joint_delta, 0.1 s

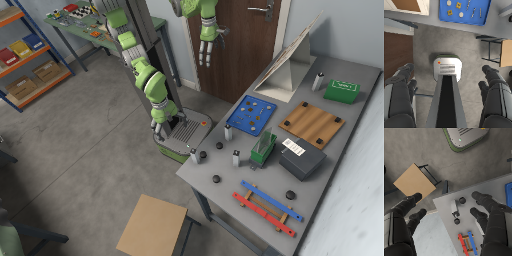R joints 32 -20 74 58 121 147 23, 415 -410 186, -1 1 -100, 42 91 0, 96, tips 18 -58 147, 18 54 147, -18 54 147, -18 -54 147. L joints -33 -32 95 54 107 162 -130, 389 0 259, 0 0 -100, 0 -100 0, 126, tips 18 74 147, 18 -74 147, -18 -74 147, -18 74 147. Torso joints 802. Base. Camera 847 -723 817, -44 44 -78, 83 52 -18

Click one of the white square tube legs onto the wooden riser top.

R488609378510512482716484t500507500i500489500m500489500r500511500 L500498501500500500500500
